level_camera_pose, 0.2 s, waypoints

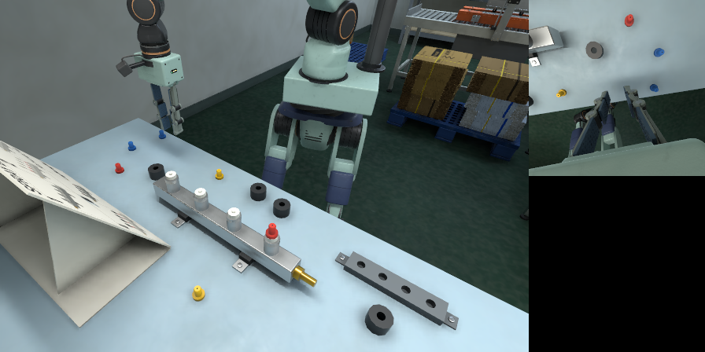R -242 396 699, 0 100 0, -85 0 53, 34. Base. Camera 496, 2 63 77, 100 -3 0
R440599425500600500415500553034 B500500500

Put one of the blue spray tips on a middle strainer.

R432601436500600500418500558034
